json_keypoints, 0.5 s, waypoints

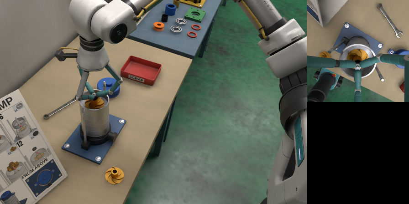R 602 -110 949, 0 0 -100, -6 -100 0, 10, tips 0 -12 167, 10 5 167, -10 6 167. Base. Camera 328 430 1573, 12 -69 -71, -95 -29 12
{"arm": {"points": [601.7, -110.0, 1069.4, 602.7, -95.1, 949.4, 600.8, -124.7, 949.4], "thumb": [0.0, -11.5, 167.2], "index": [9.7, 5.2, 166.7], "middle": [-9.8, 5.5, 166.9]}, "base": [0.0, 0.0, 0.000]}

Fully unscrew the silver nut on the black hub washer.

{"arm": {"points": [601.9, -109.8, 1070.0, 596.2, -101.5, 950.0, 607.4, -118.1, 950.0], "thumb": [0.0, -4.2, 164.1], "index": [3.2, 1.2, 163.5], "middle": [-3.6, 2.1, 163.5]}}
